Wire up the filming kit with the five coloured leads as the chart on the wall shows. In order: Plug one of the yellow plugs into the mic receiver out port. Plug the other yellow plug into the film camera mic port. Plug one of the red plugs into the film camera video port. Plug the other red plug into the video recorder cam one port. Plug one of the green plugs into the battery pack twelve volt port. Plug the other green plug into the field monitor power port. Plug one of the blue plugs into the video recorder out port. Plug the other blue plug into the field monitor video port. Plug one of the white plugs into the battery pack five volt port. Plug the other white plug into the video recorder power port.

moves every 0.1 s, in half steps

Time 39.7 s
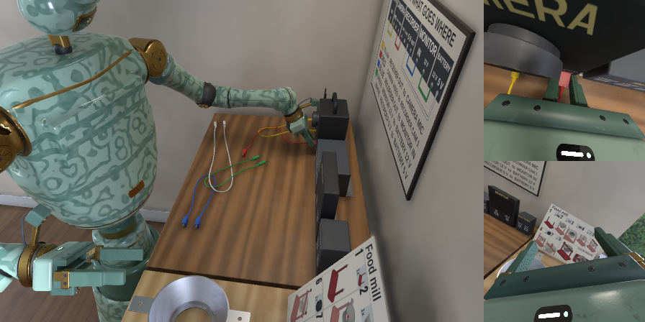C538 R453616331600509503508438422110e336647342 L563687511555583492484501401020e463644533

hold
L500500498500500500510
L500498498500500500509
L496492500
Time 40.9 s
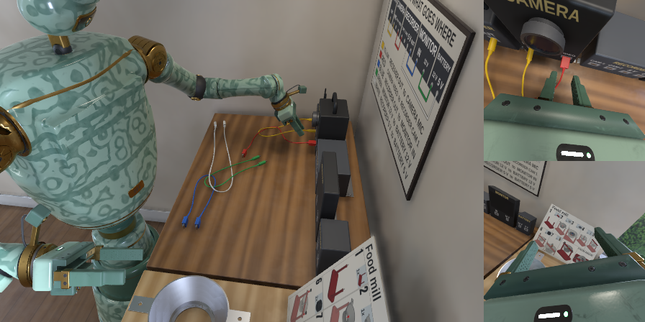C538 R453616332600509503508438422110e336647342 L551675512555583492484501401029e454640541

hold
hold
hold
hold
L480490500498510502500
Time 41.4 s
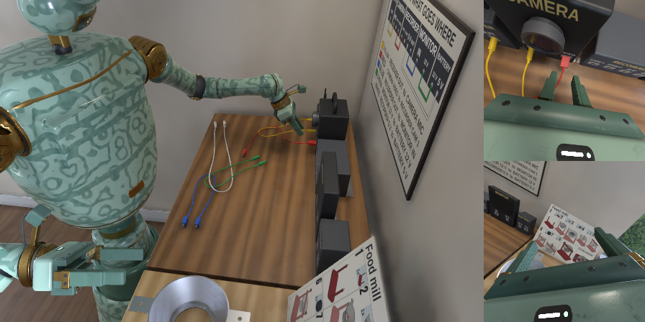C538 R453616331600509503508438422110e336647342 L551675512555583492484501401029e454640542

L460484501494520503500e468492522
L443484499490532503500e455490526
L433488494489546505500e451484528
L428490491487554510500e461480527
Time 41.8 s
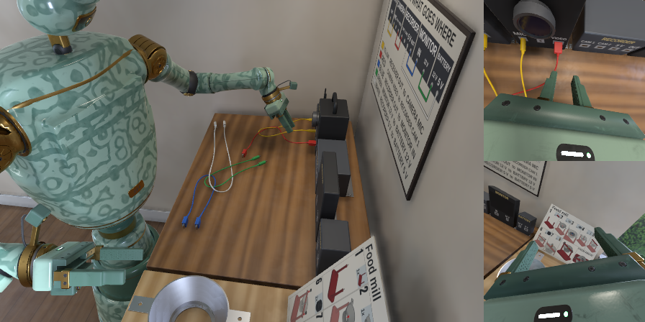C538 R453616331600509503508438422110e336647342 L540672512548584475462495408029e445637547

L428494491485558512500
L432496488486562514500
L436498488488562516500
L438500489490562515500
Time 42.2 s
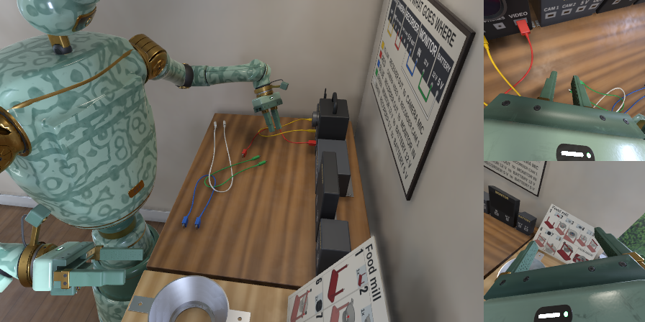C538 R453616332600509503508438422110e336647342 L525671510523584451427481434029e442632552

L442502489490560517500
L444504489492560519500e539468509
L451506492496560519500
L453510494498562518500
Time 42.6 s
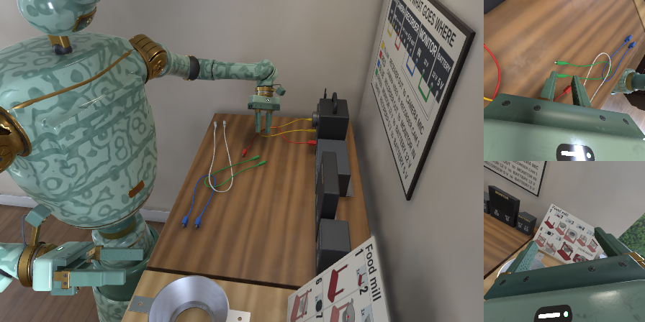C538 R453616332600509503508438422110e336647342 L513672508488582444409468472029e449625554

L455512493498562518500
L457518497502558518500
L460526501504556518500e556488479
L466538504504550516500e545514470
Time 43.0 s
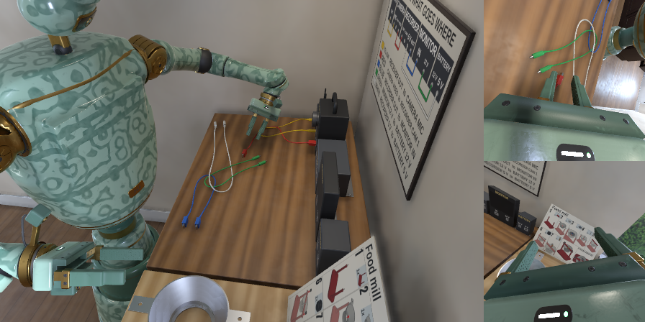C538 R453616331600509503508438422110e336647342 L504677507454578457411455513029e461619552

L476544503503540512500
L486540502505522505500
L494530499502508502500
L496518500
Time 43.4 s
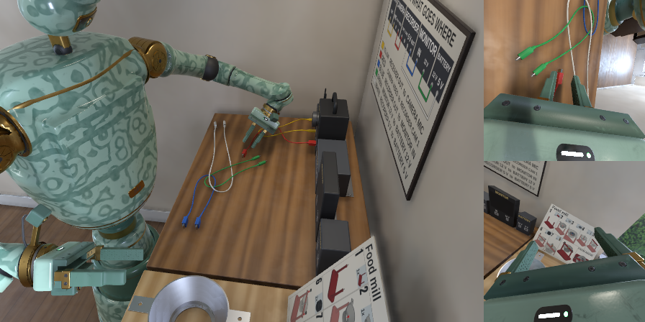C538 R453616331600509503508438422110e336647341 L501685508443576469418450529029e466624547

L498508500
L500502500
hold
L500500500
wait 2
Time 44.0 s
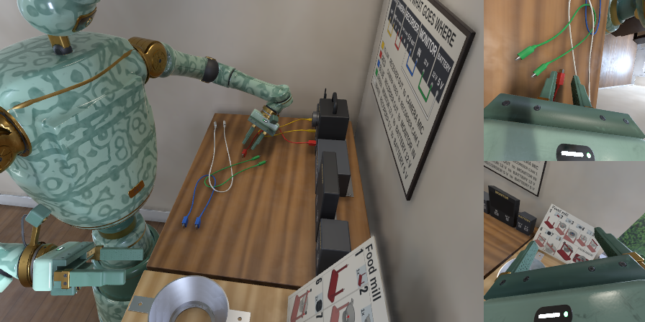C538 R453616331600509503508438422110e336647341 L500686508443576469418450529029e465625547

L498514500500500500493
L496528502
L494532503
L496528500
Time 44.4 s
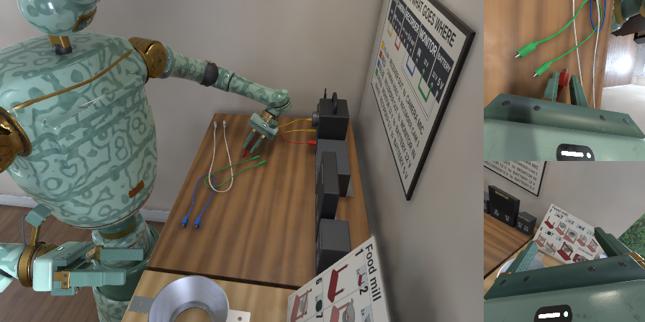C538 R453616331600509503508438422110e336647341 L500692508443576469418450529022e465628545

L498522500
L500514500
L496508500
L494506503
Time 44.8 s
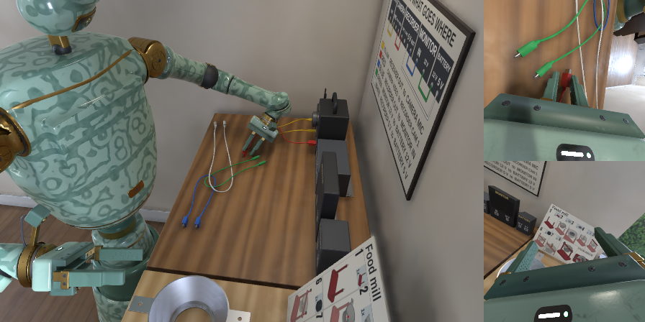C538 R453616331600509503508438422110e336647341 L500694508443576469418450529022e465630544

L490508503
L485508506
L481510506
L483512506
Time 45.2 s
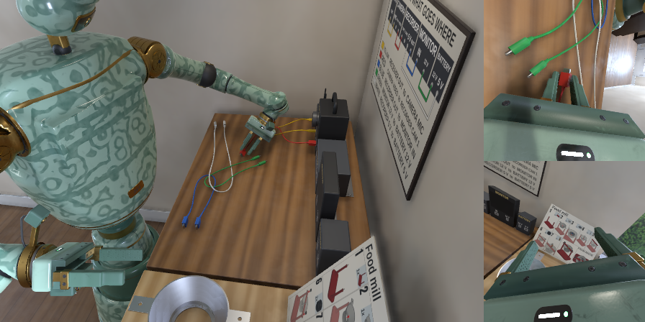C538 R452616331600509503508438422110e336647341 L497694509442576469418450529023e463629545

L488512503
L494512503499500494500
L494508501493500477500e451514514
L494512501485500458500
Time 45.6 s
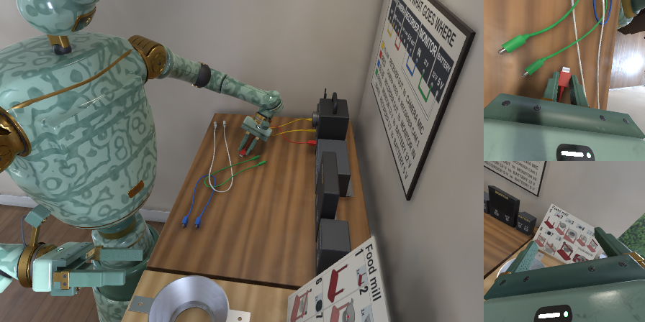C538 R453616331600509503508438422110e336647342 L495695509452581466413461531021e458630548

L492512501482500450500
L492512503482500450500
L494510503487500459500
L494506503490500471478
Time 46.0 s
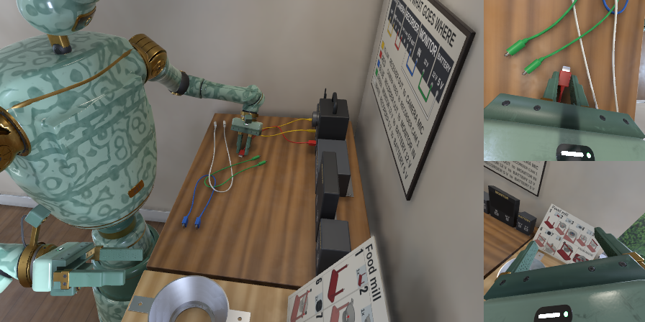C538 R453616331600509503508438422110e336647342 L495697510481588456406496533022e436638548

L496504500
L498504500498500496500
L500502500
hold
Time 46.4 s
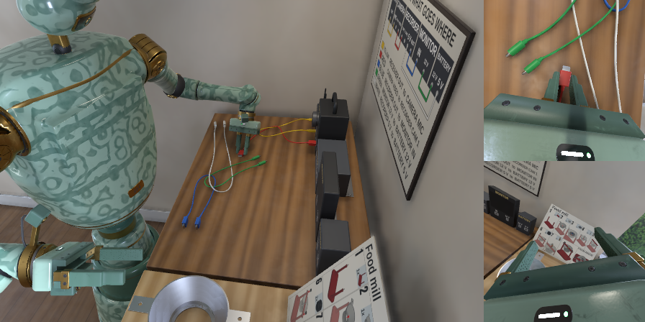C538 R453616331600509503508438422110e336647342 L494697510484587454406500533020e432640547

L500496500
L500488500
L500478500e499494506
L498472498
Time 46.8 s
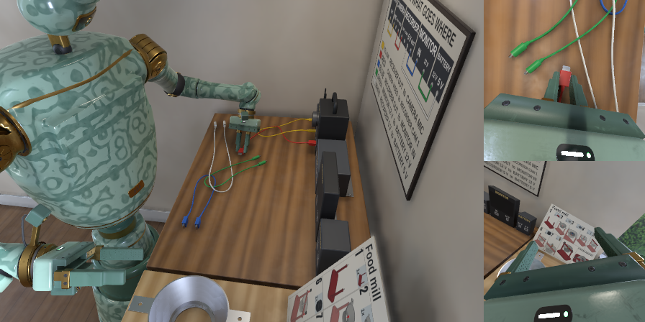C538 R453616332600509503508438422110e336647342 L494694510484588454406500533020e432639548

L498482498
L500494500
hold
hold
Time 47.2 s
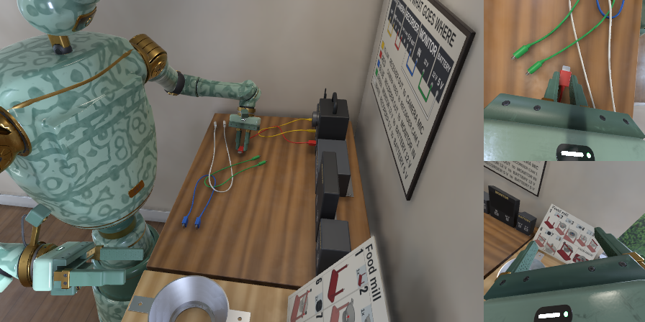C538 R453616332600509503508438422110e336647342 L494692510484587454406500533020e432638549

L502472498500496500500
L508444497500488500500
L521432491500468500500
L534434484500450500500e493488509
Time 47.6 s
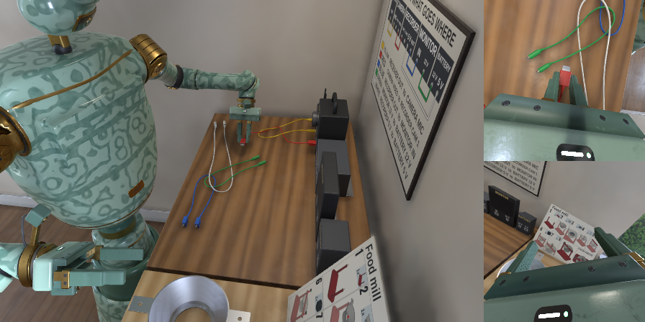C538 R453616332600509503508438422110e336647342 L497681509492588453401500516020e432634552

L544452478500438500500
L552472478500434498500
L556488477500432498500
L560498477500432498500
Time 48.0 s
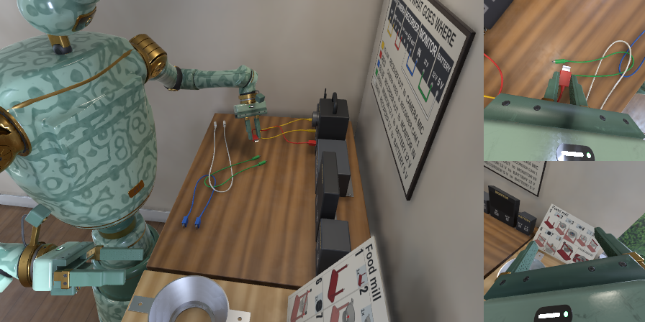C538 R453616331600509503508438422110e336647342 L509676504516588455406500467020e432635552

L562504478500434498500e515532476
L566510478500432498500e522536469
L570516477500432498500e534534466
L574520477500432498500e545534460
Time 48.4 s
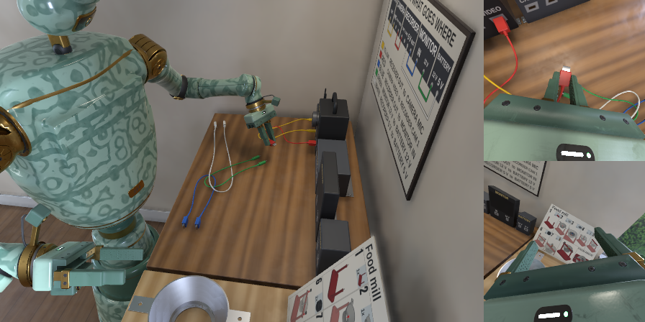C538 R453616332600509503508438422110e336647342 L524679499536588469434501425020e437641546

L580524478502432498500e556538449
L586526477502434498500e565540436
L584530480500442500500e565538425
L578530482500450500500
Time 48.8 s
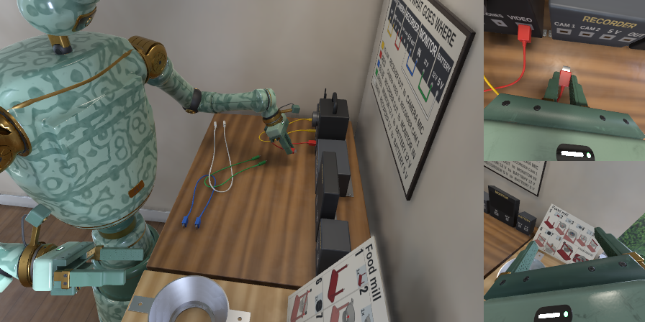C538 R453616331600509503508438422110e336647342 L542685494546588488474501403020e450649533

L557526487502470500500
L533518492502488498500
L516510496
L506506499
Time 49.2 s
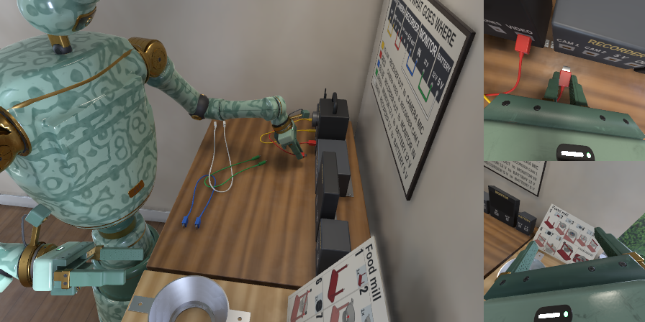C538 R453616332600509503508438422110e336647342 L549688492548588494484502401020e457652525

hold
hold
L500500500
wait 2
L514498500
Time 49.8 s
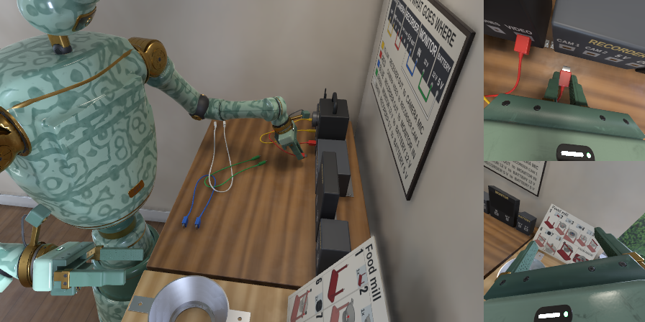C538 R453616331600509503508438422110e336647342 L549688492548588494483502401020e457652525

L527496503498500502500
L529494505498502502500
L525496503498502500500
L518498500
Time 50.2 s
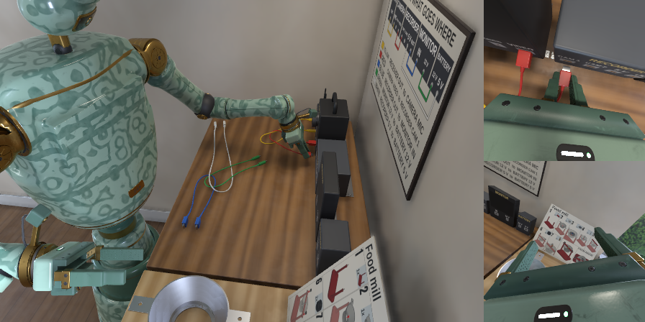C538 R453616332600509503508438422110e336647342 L555688493547588492482500402020e462650523

L512498499
L508498499
L506498499
L506500499
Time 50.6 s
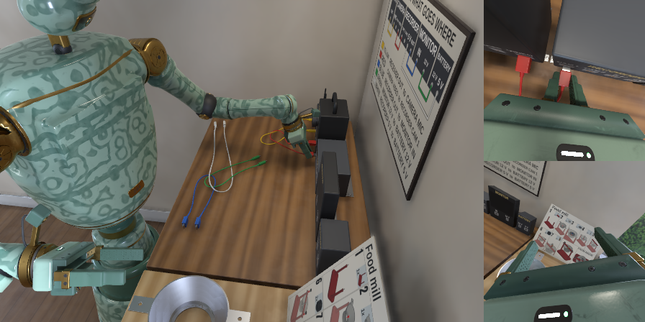C538 R453616331600509503508438422110e336647342 L557687493547588492482500402020e464650522

L508500499
L510500499
L514500496
L520500496
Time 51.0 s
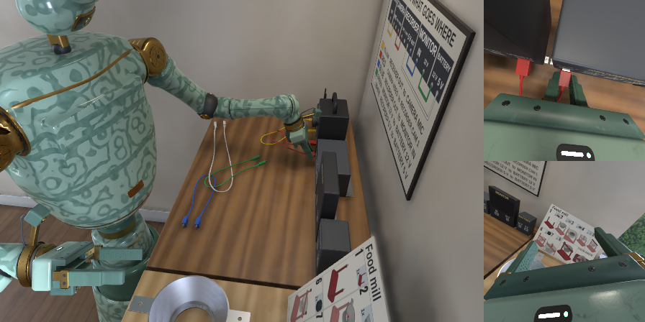C538 R452616332600509503508438422110e336647342 L558687493546588492482501402020e465649521

L524500495
L522500495
hold
hold
hold
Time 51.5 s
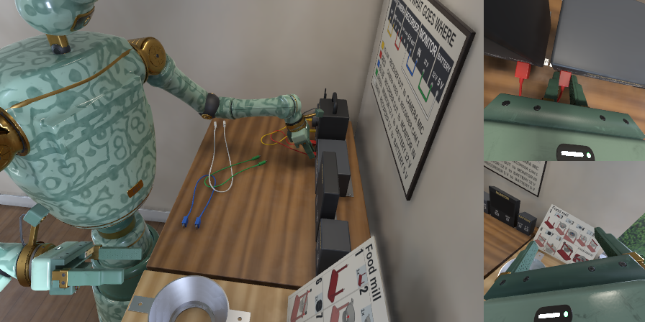C538 R452615332600509503508438422110e336647342 L560687493546589493482501402020e467649520

L508500497
L502500500
L498500498
L498500498
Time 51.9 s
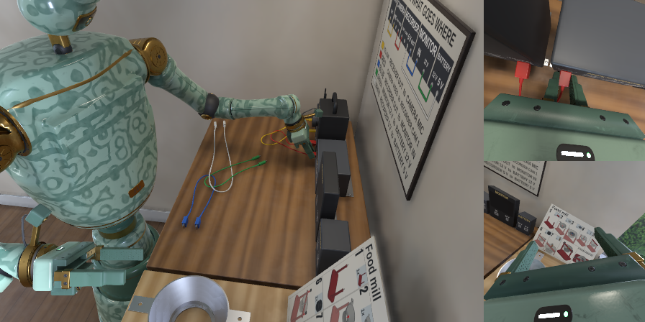C538 R453616331600509503508438422110e336647342 L560687493547588492482501402020e466649521

L498500498
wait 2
L498500498500500502510
L498498498500500502509
L496494499
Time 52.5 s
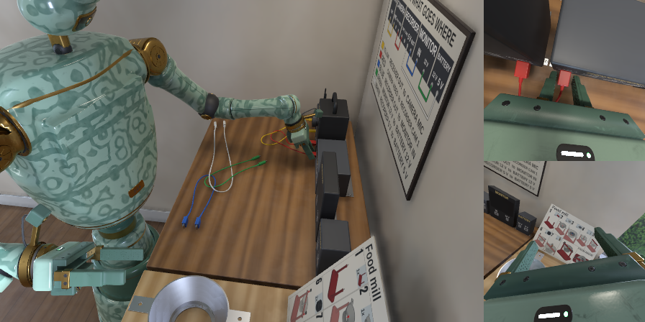C538 R453616331600509503508438422110e336647342 L559687492546588492483501402029e466649521

L494484501
L486474504
L480464504
L472458505
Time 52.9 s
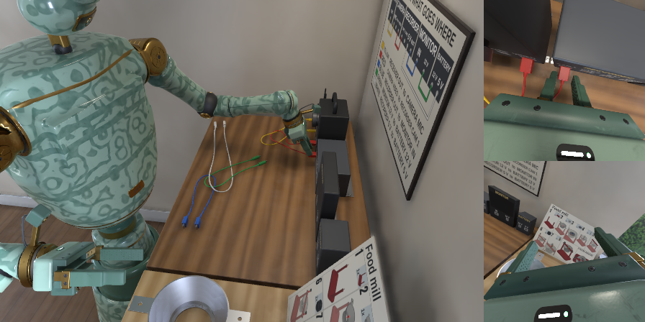C538 R453616331600509503508438422110e336647342 L557682493547588492483501402029e465649523

L466456506
L465464506
L470476506
L482488504
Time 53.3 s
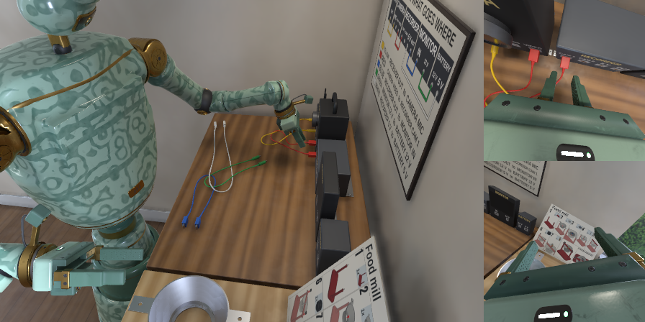C538 R453616331600509503508438422110e336647342 L549675494547588492483501402029e461648528

hold
hold
hold
L482490502500494500500
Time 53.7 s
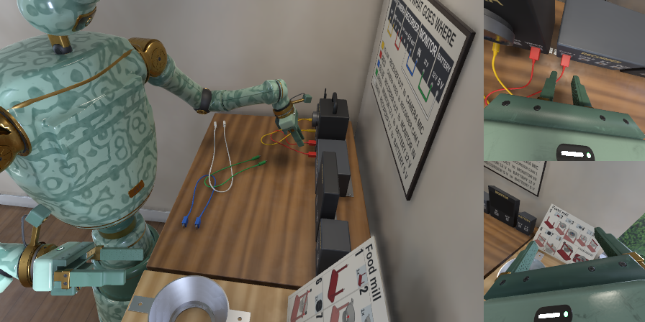C538 R453616331600509503508438422110e336647342 L549674494546588492483501402029e461648528

L462480505500486498497
L442482503500472498500e464518502
L426492501500460500500e456528489
L416502502500450500500
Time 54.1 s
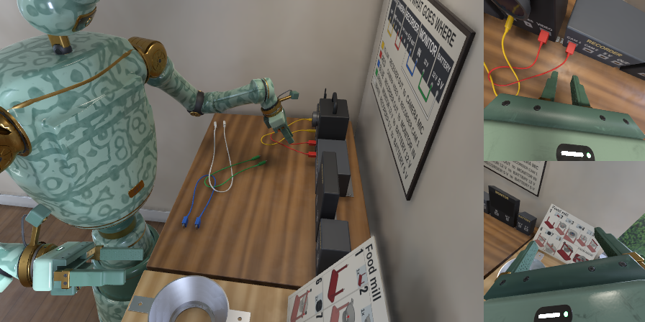C538 R453616332600509503508438422110e336647342 L537671495548588501502500400026e454651529

L409512501500442500500
L411528499502442500500
L419544498502444500500
L441556499500456500500
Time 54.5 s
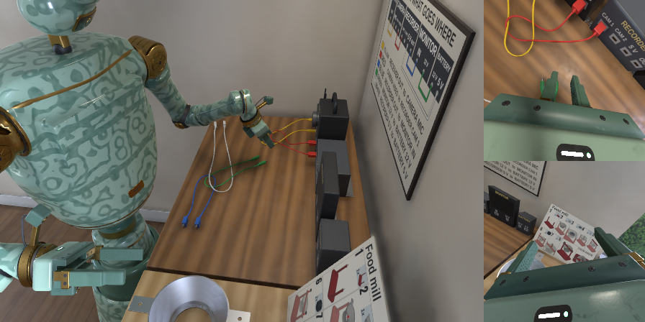C538 R453616331600509503508438422110e336647342 L519677495544587521542500409026e440660520

L466560500500472502500
L482550500500486502500
L492532499e492496515
L498516500
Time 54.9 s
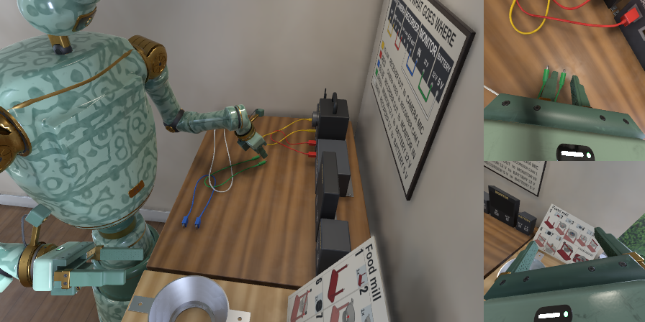C538 R453616331600509503508438422110e336647342 L514687495541587526554500416026e434661519

L500506500
hold
hold
hold
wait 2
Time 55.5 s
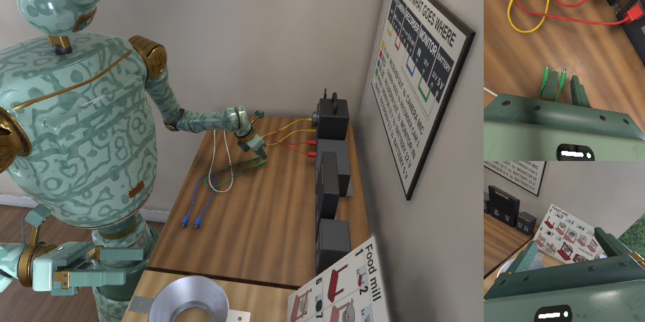C538 R453616331600509503508438422110e336647341 L514688495541587526554500416026e435661520

L502510502
L502522502
L502528502
L502528502500502500500
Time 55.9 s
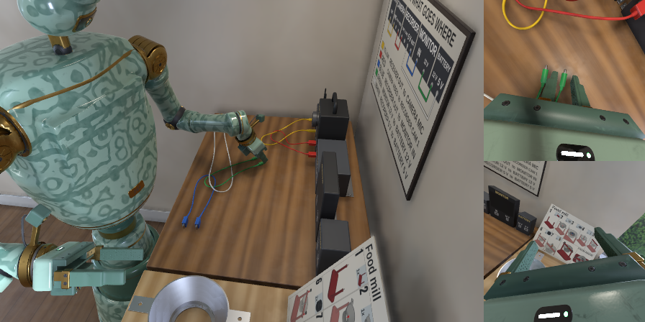C538 R453616331600509503508438422110e336647341 L514693495541587526554500416026e434660521

L502526500
L500522500
L498514500
L500508500500500500474
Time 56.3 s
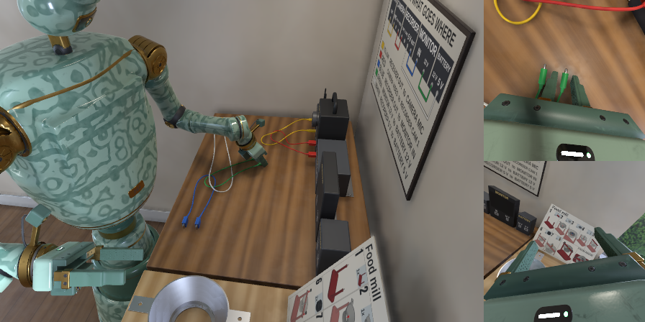C538 R453616331600509503508438422110e336647341 L515697495541587526553500415026e434659523

hold
hold
hold
hold
hold
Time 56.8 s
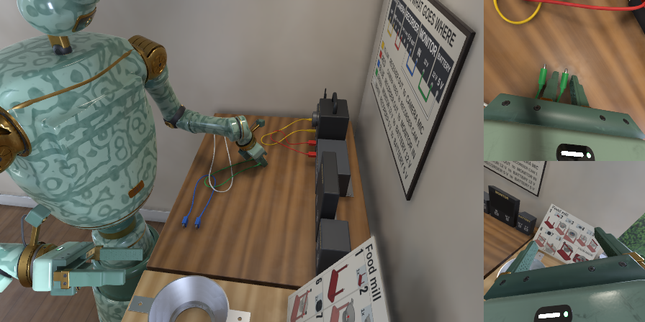C538 R453616331600509503508438422110e336647341 L515697495541587526553500415011e434659523

hold
L498502502500500500500
hold
L500496502
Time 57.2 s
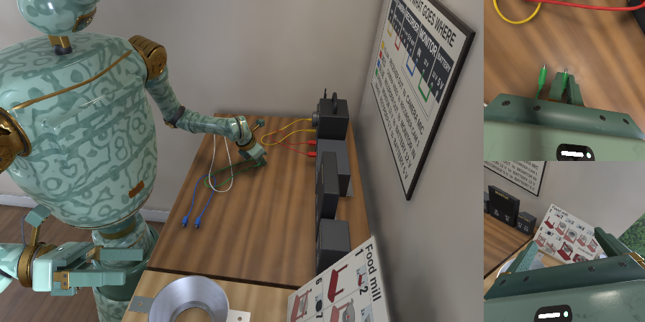C538 R453616331600509503508438422110e336647341 L515697495541587526553500415011e434659523

L500488500
L500478500e504500498
L498474500e504500498
L500482500
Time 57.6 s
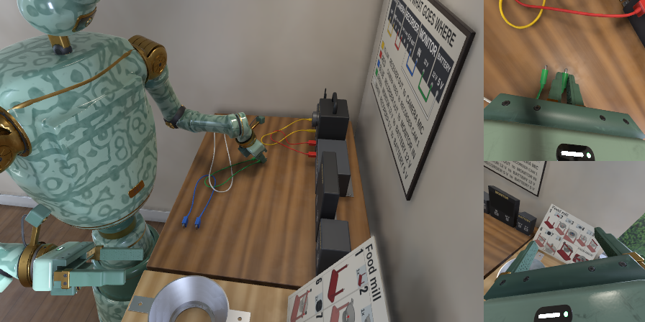C538 R453616331600509503508438422110e336647341 L514693495541587526553500415011e434659523

L500494500
L500498500
hold
L500496498
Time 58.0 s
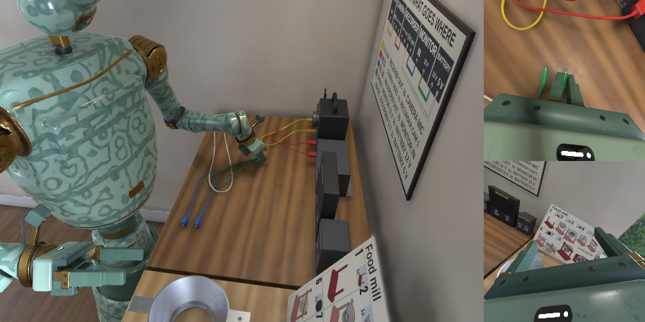C538 R453616331600509503508438422110e336647341 L514692495541587526553500415011e435660522

L501478490500504500500
L503462473500508500500
L507458443500516500500
L509464412500522500500e535516443
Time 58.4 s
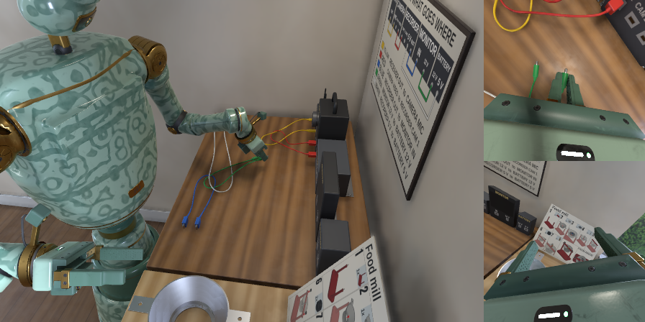C538 R453616332600509503508438422110e336647341 L516685486543587522545500411011e437662517

L511476394500524500500e541514437
L512486382500524500500e542512430
L513492377498524500500e542508428
L513494379498524502500e540502431
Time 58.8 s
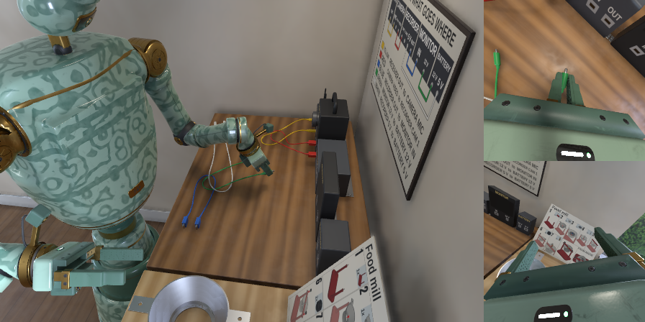C538 R453616331600509503508438422110e336647342 L518682460546587514529501404011e446664502

L511496380498524502500e540496435
L511500380498524500500
L513502379498524500500
L513502379498522500500
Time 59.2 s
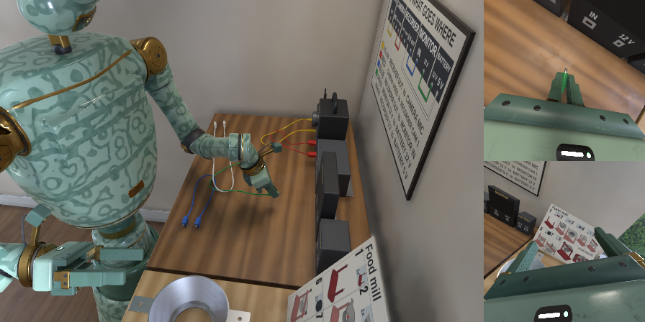C538 R453616331600509503508438422110e336647342 L521681434548588507511501401011e455663486

L515504377498524500500e547476440
L516508381498524500500e550470446
L520510381498524500500e549466442
L520512383496524500500e545460440
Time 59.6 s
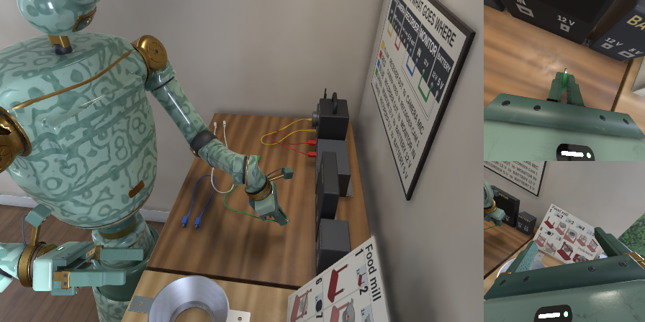C538 R453616331600509503508438422110e336647342 L525683408548588499494502400011e465656472

L524516398496524500500e542460448
L526518418498520500500e535460457
L524520449498514502500
L519516475
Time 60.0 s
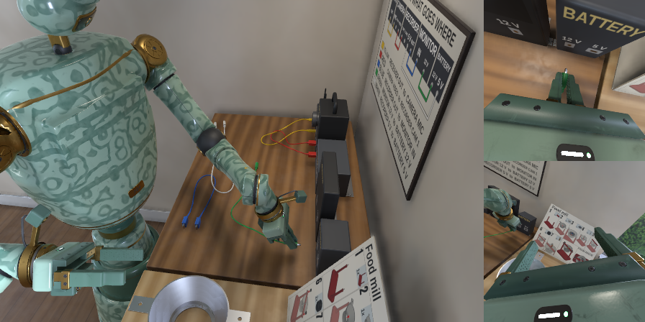C538 R453616331600509503508438422110e336647342 L530687393547588493482502402011e473648462

L511512493496502500500
L506504499
L502502500
hold
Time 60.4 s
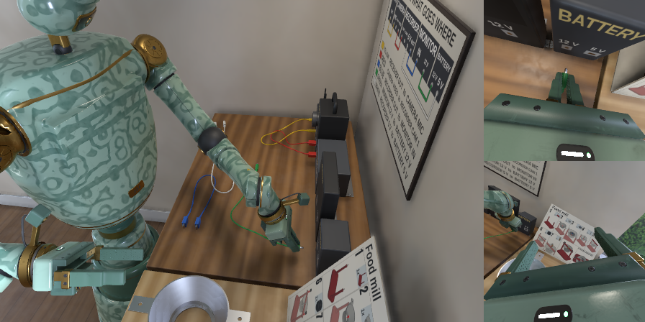C538 R453616331600509503508438422110e336647342 L532688392547588491482500402011e474647461

hold
hold
hold
L500500502
hold
L500500502
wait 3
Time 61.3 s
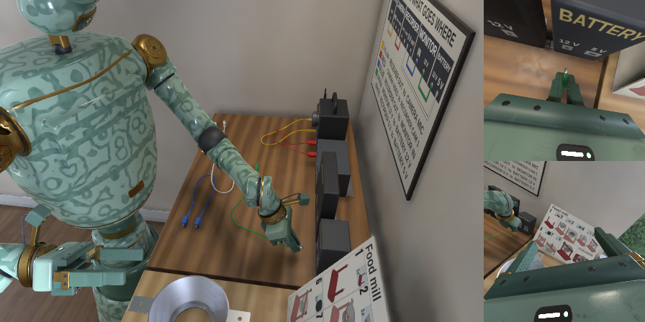C538 R453616331600509503508438422110e336647342 L532688392547588491482500402011e474647461

L514496502
L529492505
L533492504
L529492503
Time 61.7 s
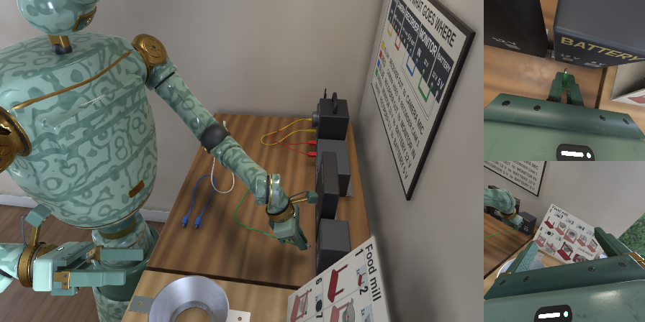C538 R453616331600509503508438422110e336647342 L537687393547588492482500402011e476645461

L520494500
L512496499
L506500499
L506500499
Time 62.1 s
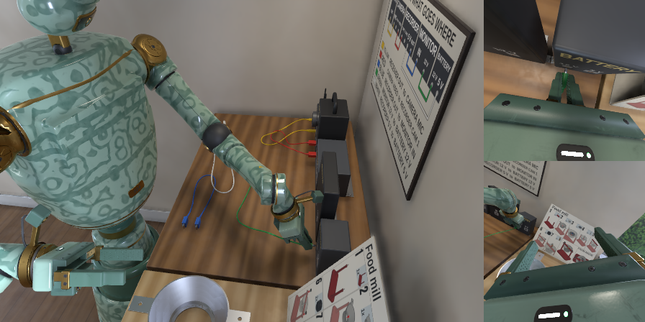C538 R453616331600509503508438422110e336647342 L540687392547588492482500402011e478643460

L506498499
L508498499
L510498499
L514500498
